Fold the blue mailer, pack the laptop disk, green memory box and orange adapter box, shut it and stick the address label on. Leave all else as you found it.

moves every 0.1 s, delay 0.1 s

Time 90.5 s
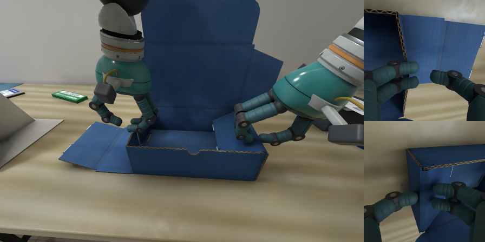C535 R534546302470592525405470498019t500483629i512521631m488517630e620471266 L469546314478597506403478505014t500516630i512485631m488485631e418458288 E500534

R500516500504505484500i500497501
R500519500505505485500i500496499e472513521
R501520501504504488500i500495498m500498500 Li500493504
R501519502501503491500i500495498
R501513502i500496498m500498500
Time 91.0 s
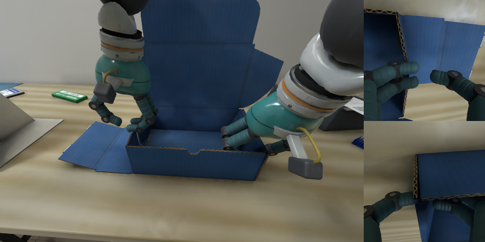C535 R534554302498594534400496505020t500482629i512520634m488518631e607478276 L469546314478597506403478505014t500516630i512485631m488485631e418458288 E500534

Rt500499500i500495498m500498500 Lm500492504
Rt500502499i500494497m500497499
Rt500505498i500492496m500496498
Rt500508496i500489495m500493497 L499509498
R504504500t500514492i500484492m500488494 L499499498
Rt500520488i500479489m500483491 L499489498
